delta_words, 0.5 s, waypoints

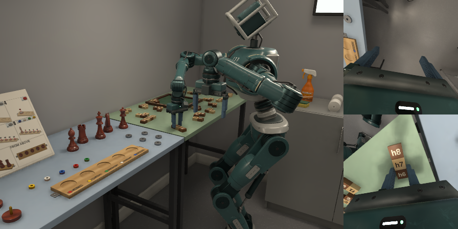R 36 551 1518, 0 100 1, -77 1 -64, 31. L 152 360 1145, 0 100 -1, 83 0 -55, 110. Base. Camera 1373, 1 31 95, 100 -2 0

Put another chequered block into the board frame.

R up 8 away 1 tipnear 1 close 14 L up 1 B500500500
